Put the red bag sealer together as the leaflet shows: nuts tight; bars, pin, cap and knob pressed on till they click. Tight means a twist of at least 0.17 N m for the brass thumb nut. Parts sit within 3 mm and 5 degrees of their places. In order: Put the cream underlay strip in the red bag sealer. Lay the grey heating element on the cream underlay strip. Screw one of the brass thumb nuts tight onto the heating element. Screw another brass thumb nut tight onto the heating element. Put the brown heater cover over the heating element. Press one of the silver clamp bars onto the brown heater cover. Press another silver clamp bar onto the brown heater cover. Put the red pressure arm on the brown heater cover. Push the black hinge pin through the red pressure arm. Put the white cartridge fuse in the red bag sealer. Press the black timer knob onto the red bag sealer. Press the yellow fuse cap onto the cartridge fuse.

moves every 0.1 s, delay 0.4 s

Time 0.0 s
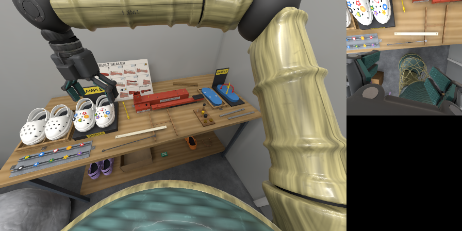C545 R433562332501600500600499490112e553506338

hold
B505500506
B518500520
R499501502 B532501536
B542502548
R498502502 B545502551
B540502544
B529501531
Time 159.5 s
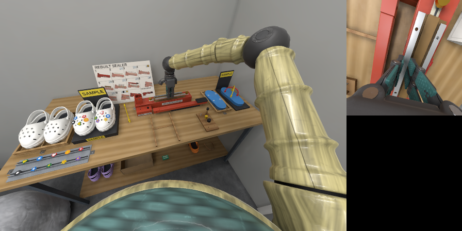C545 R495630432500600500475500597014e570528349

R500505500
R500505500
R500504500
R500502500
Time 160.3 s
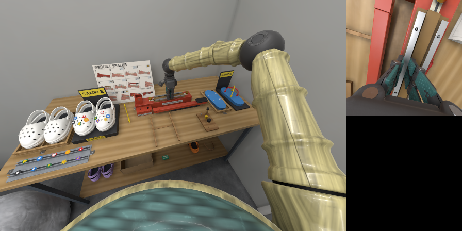C545 R495633433500600500475500597014e570530349

R500500500500500500508
R500501500
hold
hold
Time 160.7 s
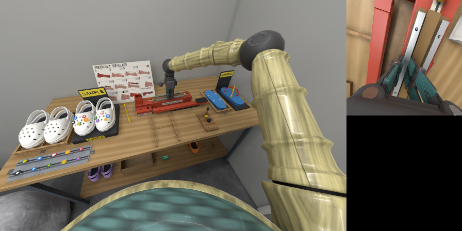C545 R495633433500600500475500597014e570530349

R500498500
R499496500
R499494500
R499494500e502501500
hold
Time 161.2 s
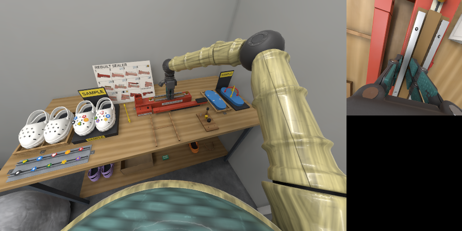C545 R495633433500600500475500597022e570530349

hold
hold
R500499500500500500478
hold
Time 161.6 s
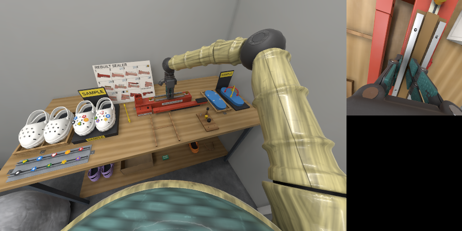C545 R495631433500600500475500597022e570530349

hold
R500500499
R500501499
R500503500
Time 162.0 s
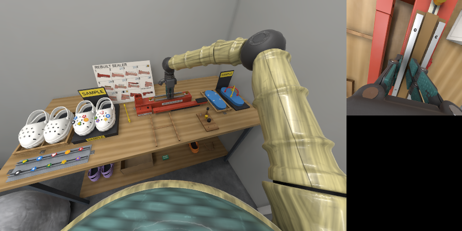C545 R495631433500600500475500597014e570530349

R500506500
R500509500
R500511500
R500514500
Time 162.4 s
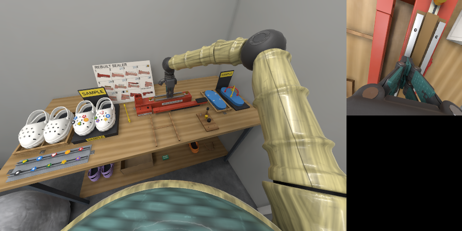C545 R495631433500600500475500597000e570530349

R500518500
R500522500
hold
R500519500
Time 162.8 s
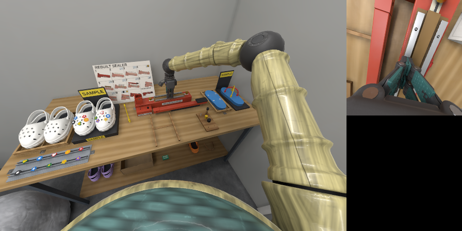C545 R495633433500600500475500597000e570531350

R500512500
R500502500
R500494500
R500489500
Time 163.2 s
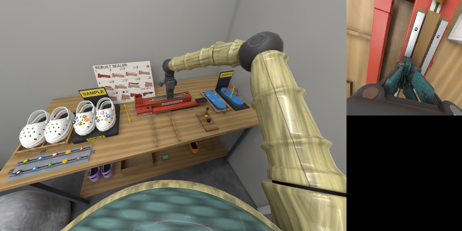C545 R495633434500600501475499597000e570531351

R499489499e502497499
R499495499
R500500500
hold
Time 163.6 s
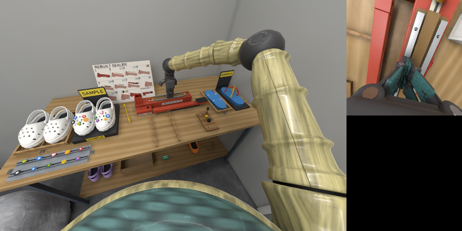C545 R495631433500600500475500597000e570529349

hold
R501498499
R504497497500500500510
R508496493500500500508
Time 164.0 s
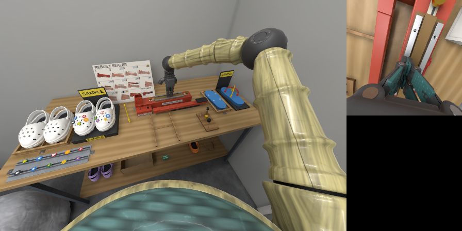C545 R495629433500600500475500597000e570529349

R512495490500500500522
R516495487
R519497484500500500531
R521500483
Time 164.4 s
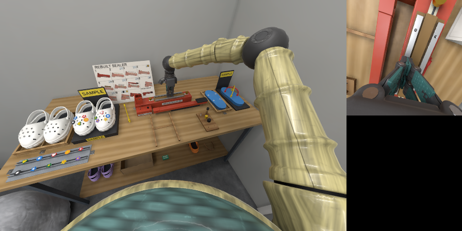C545 R495629432500600500475500597000e571528348

R520503483499500500515e524495492
R519507484499500500500
R516511487
R511511490
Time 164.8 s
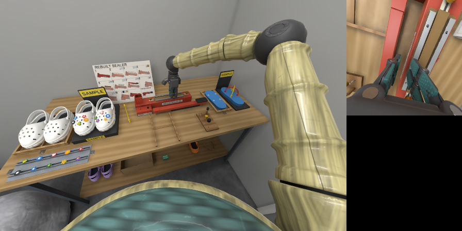C545 R503627425500600501475499597041e581522344

R507511493
R504508497
R501506499
hold
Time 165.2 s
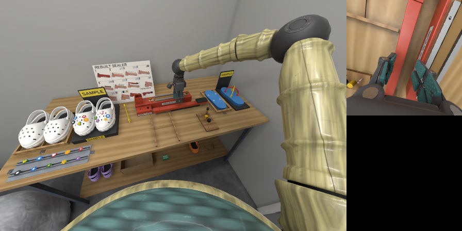C545 R511631419500600500475500597050e588521342

hold
hold
hold
hold
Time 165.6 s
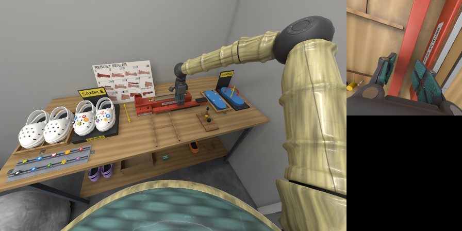C545 R512634418500600500475500597050e589522342

R500502499
R500506498
R501510498
R501513499
R500514499
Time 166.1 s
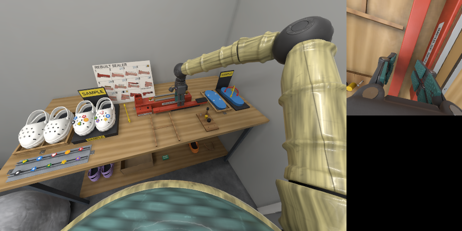C545 R512634418500600500475500597050e589522342

R500514499e500509504
R500510500
R500506500
R500503500
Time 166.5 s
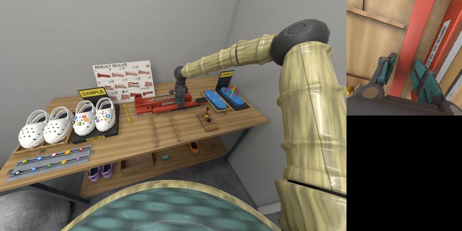C545 R513639417500600500475500597050e589524342

hold
hold
R500499500500500500472
hold
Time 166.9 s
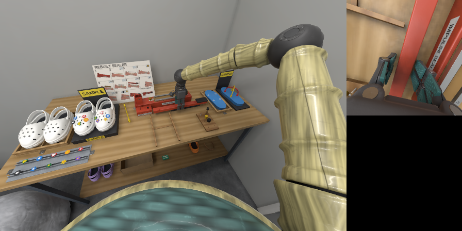C545 R513643417500600500475500597050e588526344

hold
hold
hold
hold
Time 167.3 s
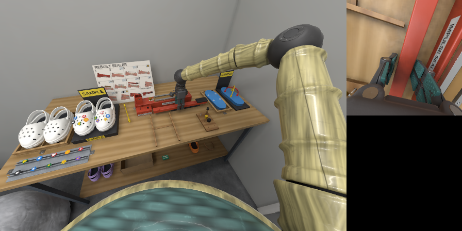C545 R513643417500600500475500597034e589526344

R499498500
R499494500
R498486500
R498477501
R496467502e499486494
R493461503e498485494
R490460506e493485495
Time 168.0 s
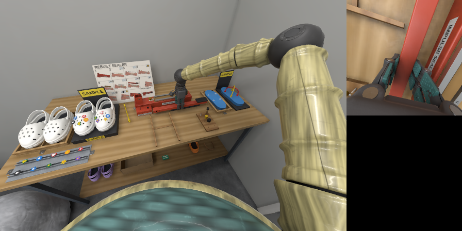C545 R512642417499600499475500597034e589526343

R485461508e487487497
R478468512e480492501
R472476516e473498506
R466486519e466505510
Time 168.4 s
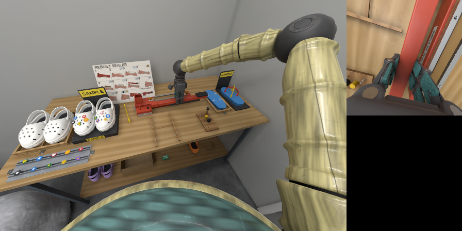C545 R510628418499600500475500597034e589521341

R463493521501499499500e462511512
R464498521
R468501519
R475504514
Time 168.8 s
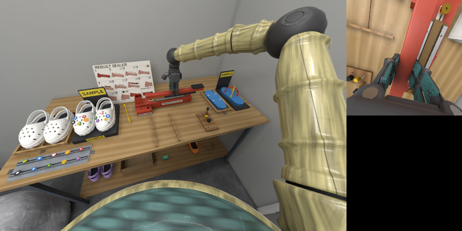C545 R498615426500600499475501597034e577519343

R483505510
R491506505
R496506501
R499503500
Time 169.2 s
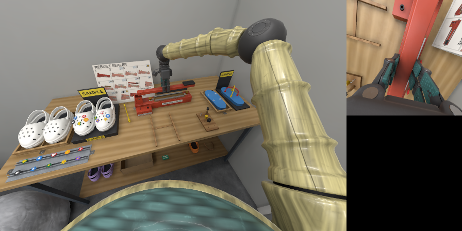C545 R485615434500600499474501597034e565523347

R500501500
R501499500
hold
hold
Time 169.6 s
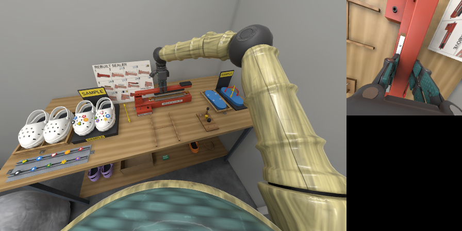C545 R481619436500600500474500597034e559527349

hold
hold
R500500500500501499500
R500502500
R499504500
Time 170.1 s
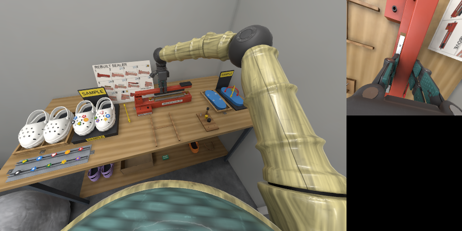C545 R482619436500600500474500597034e559527349

R499504501
R500503500
R500503499
R501502497
R501501497
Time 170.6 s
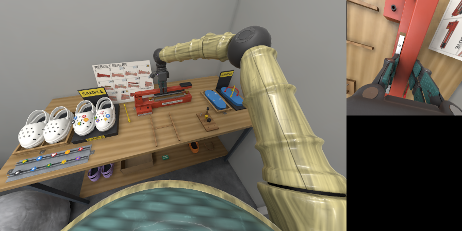C545 R482620436500600500475500597034e558528350

R501500497
R500500496
R499499497
R500500498e502503501
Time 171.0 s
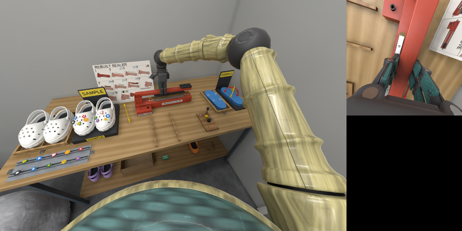C545 R482622436499600500475500597034e559529350

R500502500e501505502
R500504501500499499500
R499505501
R499505500
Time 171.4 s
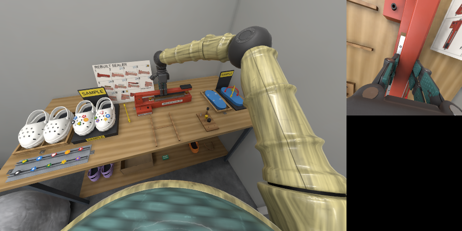C545 R482623435500600500476500597034e560529350

R499504500
R498502500
R497500499
R497500498
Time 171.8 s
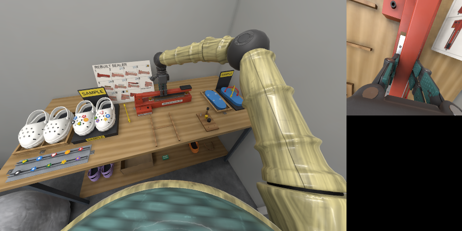C545 R482625435500600500475500597034e559530350

R498500499
R499500499
hold
hold
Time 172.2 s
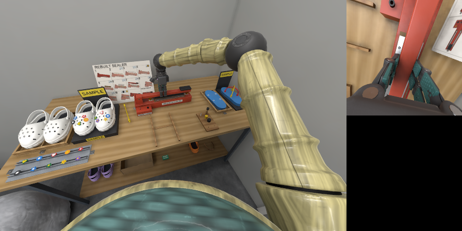C545 R481627435501600500475500597034e558531351

R499501500500500502510
R499501500500500502509
hold
hold
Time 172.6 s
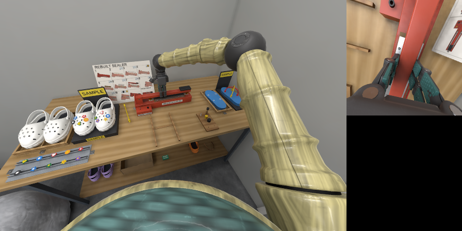C545 R481627435502600500475500597034e557531351

hold
hold
R501497500
R501493500
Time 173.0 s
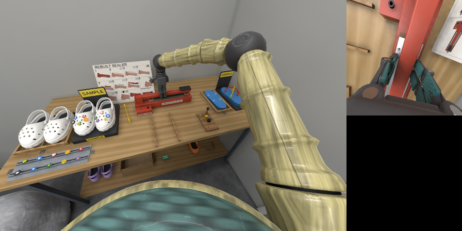C545 R480628435500600500475500597043e558531351

R501489499
R501486499
R504482497
R509480495
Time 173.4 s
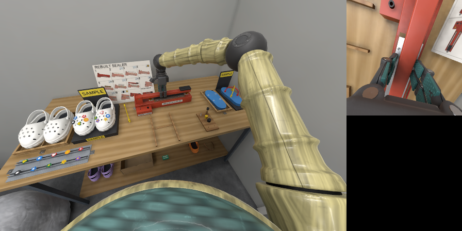C545 R481626435500600500475500597043e558531351

R515479491
R520479488e523484492
R525481485
R527483484
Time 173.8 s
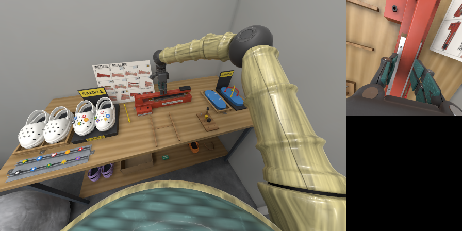C545 R483619434500600501475499597043e561526348

R525486485
R520489488
R514493492
R509496495
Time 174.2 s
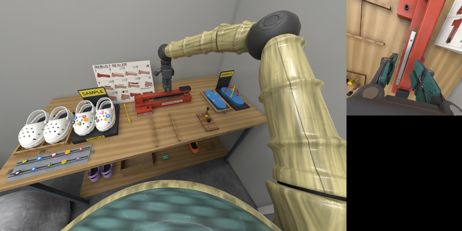C545 R493611428500600501475499597043e572517343

R504498497
hold
hold
hold
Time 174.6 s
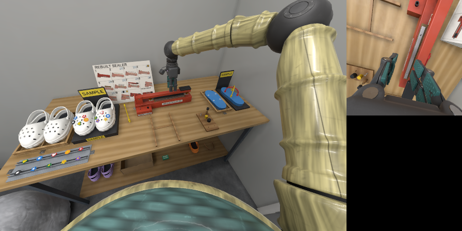C545 R500607424500600501475499597043e579513340

R498500500 B500500495
B500500481
R501500500 B500500464
R504499500 B500500450
R503499499 B500500443
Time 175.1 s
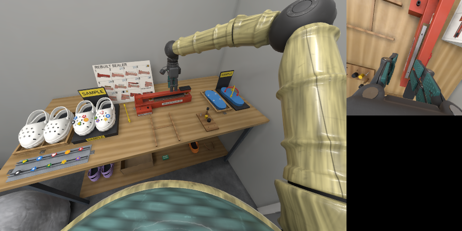C545 R500607423500600500475500597043e579513339

R501499499 B500500442
B500500448
B500500460
R498500500 B499500477
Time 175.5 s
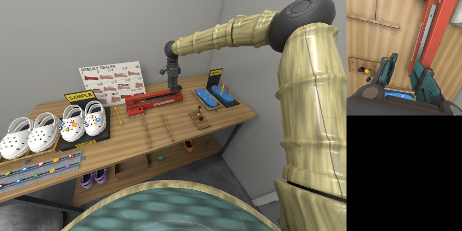C545 R500607423500600500475500597043e582513338

B503500493
R496500500 B515500500
B529500501
B536500502
